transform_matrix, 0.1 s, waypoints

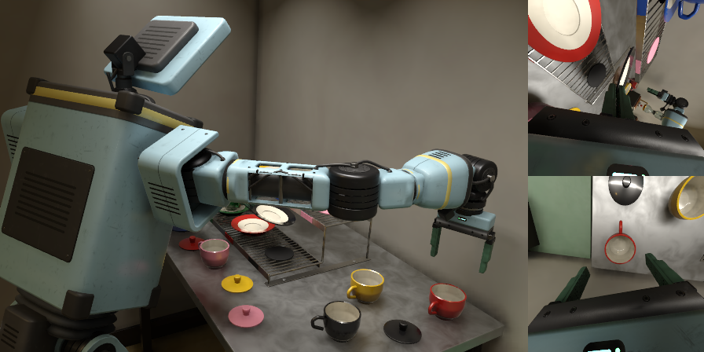R 382 -756 161, -1 -1 -100, 15 99 -1, 100. L 382 -184 157, 28 -79 -55, 18 -52 84, 4. Base. Camera -662 -858 666, 81 49 -32, 53 -85 3
right matrix: -0.988 0.153 -0.008 0.382 0.153 0.988 -0.007 -0.756 0.007 -0.008 -1.000 0.161; gripper: 0.100
left matrix: 0.943 0.183 0.278 0.382 0.333 -0.517 -0.788 -0.184 0.000 0.836 -0.549 0.157; gripper: 0.004
base: 0.000 0.000 0.000

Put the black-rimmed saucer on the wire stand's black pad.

right matrix: -0.988 0.153 -0.008 0.382 0.153 0.988 -0.006 -0.755 0.007 -0.008 -1.000 0.161
left matrix: 0.959 0.150 0.239 0.364 0.283 -0.513 -0.810 -0.201 0.001 0.845 -0.535 0.126; gripper: 0.000
base: 0.000 0.000 0.001
